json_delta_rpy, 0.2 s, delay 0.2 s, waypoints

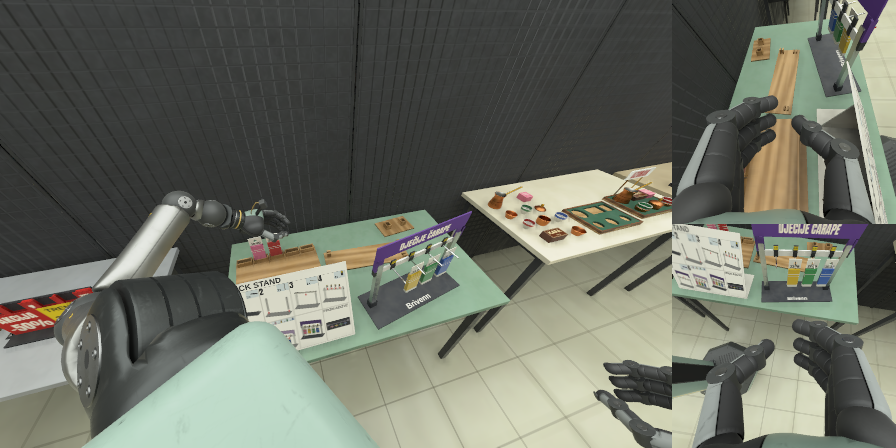R 472 -189 480, 31 66 -69, 94 -33 11, 21, tips 0 -20 145, 23 18 147, 0 18 146, -23 18 147. L 409 599 359, 76 -27 -59, -47 -86 -21, 17, tips 0 18 145, 23 -16 146, 0 -17 146, -23 -16 147. Base. Head 44 41. Camera 115 57 892, 55 52 -65, 69 -72 0

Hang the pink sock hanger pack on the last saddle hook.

{"right": {"position": {"x": -1.3, "y": 1.4, "z": 0.0}, "rotation": {"roll": -0.1, "pitch": 0.0, "yaw": 0.0}, "thumb": {"thumb_x": 0.0, "thumb_y": 0.2, "thumb_z": 0.0}, "index": {"index_x": 0.0, "index_y": 0.2, "index_z": 0.1}, "middle": {"middle_x": 0.0, "middle_y": 0.6, "middle_z": 0.7}, "ring": {"ring_x": 0.0, "ring_y": 0.2, "ring_z": 0.1}}, "left": {"rotation": {"roll": -0.2, "pitch": -0.1, "yaw": -0.8}, "grip": 0.15, "thumb": {"thumb_x": 0.0, "thumb_y": 0.2, "thumb_z": 0.0}, "index": {"index_x": 0.0, "index_y": -0.3, "index_z": 0.1}, "middle": {"middle_x": 0.0, "middle_y": -0.1, "middle_z": 0.0}, "ring": {"ring_x": 0.0, "ring_y": 0.3, "ring_z": 0.1}}, "base": {"forward": -100.4, "left": 72.9, "turn_left": -7.6}}
